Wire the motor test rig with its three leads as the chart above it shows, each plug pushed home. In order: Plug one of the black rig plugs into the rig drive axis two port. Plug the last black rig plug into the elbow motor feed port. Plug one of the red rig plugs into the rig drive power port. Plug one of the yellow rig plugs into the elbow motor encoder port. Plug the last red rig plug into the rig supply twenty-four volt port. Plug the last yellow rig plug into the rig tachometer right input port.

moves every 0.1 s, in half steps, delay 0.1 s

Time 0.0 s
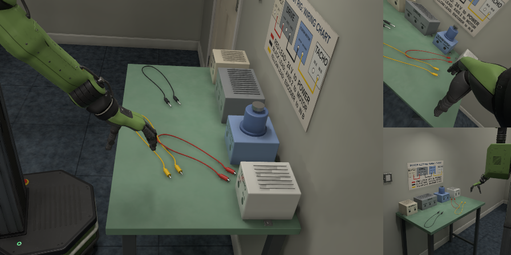C536 R473667455500600500596500529096t515488623i521606624m504606625r487607622e408561429

hold
Rm500498500
Ri498500500m500481499r500489501
Ri496500500m500456485r500458494
Ri495500500m502446462r502437467
Rm502461457r503451448
Ri498500500m502484470r502480459
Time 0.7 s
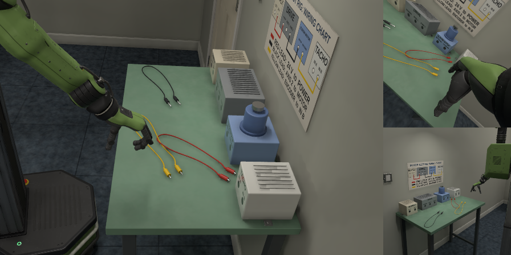C536 R473667455500600500596500529076t515488623i517605624m505552598r489549601e408561429

Rr501497481
Rm500499494r500499493
Rt500501500i500499500m500500496r500500494
R500502497501506499500t500509501i500491501m500500497
R500504494503512497500t500514501i500488501
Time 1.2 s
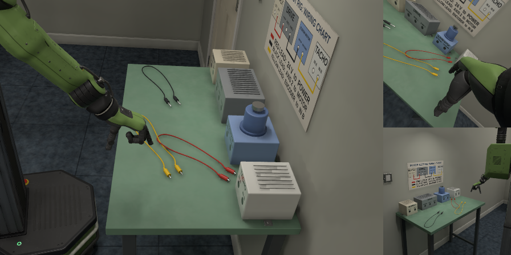C536 R473667455500600500596500529070t515489623i515604624m506544575r490540567e408561429

R499506490506524494500t500508501i500492501
R499510487507536493500t500506500i500494500
R498516483509546492500t500504501i500494501
R499520482510552490500t500510501i500489501m500500498r500500498
R500522480512556489500t500501500i499500500m500499500r500500501
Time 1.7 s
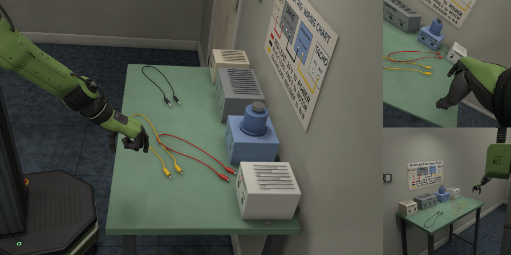C536 R473669452507600505600493500049t515503625i515589626m506544574r490540566e400569428

R500524480511560492500m500500501r500500501
R502524482511560492500i500505499m500500501
R503524483510560493500
R503524483510558493500
R503526483511558495500
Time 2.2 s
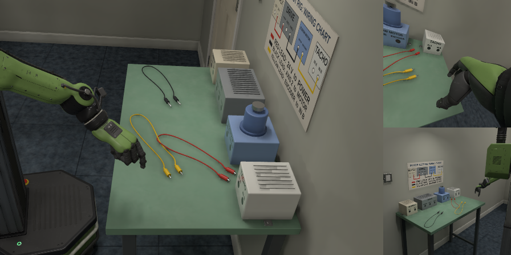C536 R473675447518598509585489449049t515503625i515590625m506544575r490540566e387587432

R505526485510560496500
R506524486509560497500
R505522487509560497500
R505522487509560497500
R503522489508560500500
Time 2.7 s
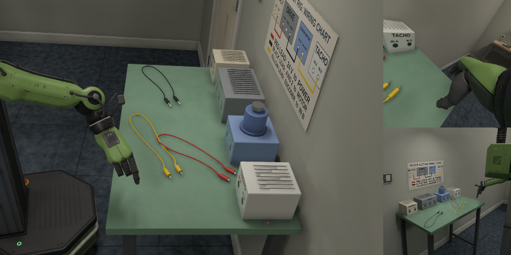C536 R474682443525597506547494412049t515503625i515591625m506544574r490540566e384605442

R503522489508560500500
R503520492508560500500
R503518492507560502500
R502518493506560503500
R500516494504560502500
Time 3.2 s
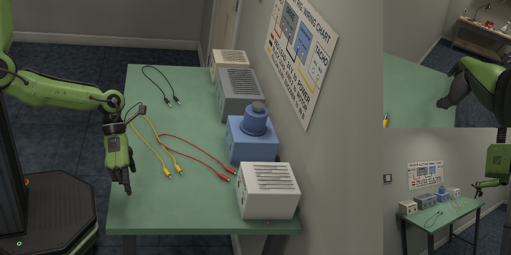C536 R475688441527596499495501400049t515503625i515591625m506544574r490540566e392617454

R499516499503560503500
R497514500501560504500
R497512503501560504500
R497510503498560504500
R496508504498560504500
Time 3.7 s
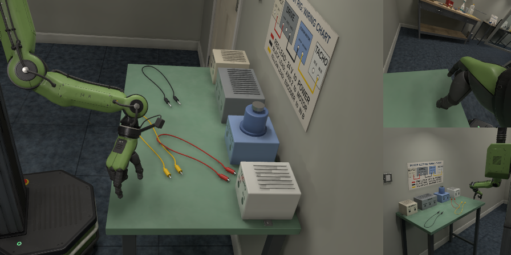C536 R474692440521597489444503417049t515503625i515591625m506544574r490540566e406622466

R494508508496560504500
R494506508496556504500
R494504508494548503500
R494502506494538503500
R494502506496526501500
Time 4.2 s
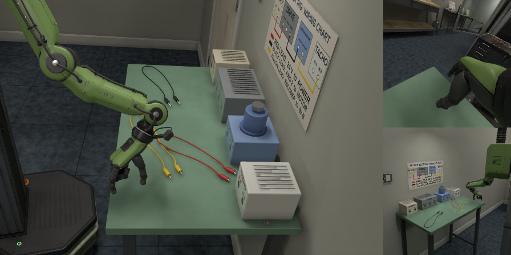C536 R473694442510597478412498452049t515503625i515591625m506544574r490540566e423620476

R496500504499514501500
R497500503499506501500
hold
hold
hold
B499500502
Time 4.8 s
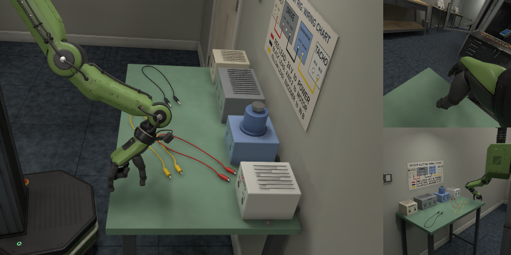C536 R472694442507597475408496461049t515503625i515591625m506544574r490540566e428618479

B497500508
B494500518
B491500527
R500498503 B488500536
B486499544
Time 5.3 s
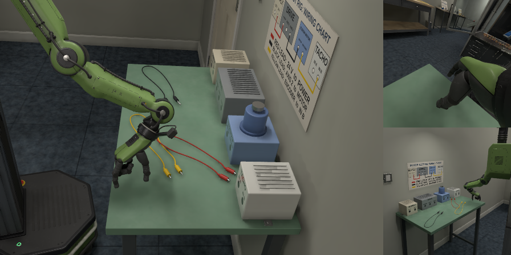C536 R475694448508597476410496456049t515503625i515591625m506544574r490540566e429618481

B483499552
B480499558
B478499564
R500498500 B476498571
B475498576
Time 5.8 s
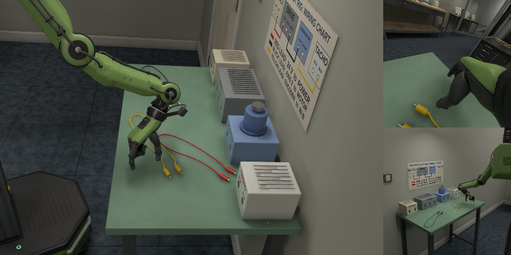C536 R483694471513597478421496439049t515503625i515591625m506544574r490540566e431618493

B473498579
B472498582
R499500501 B471498585
R499500501500498500500 B471498587
B471497587
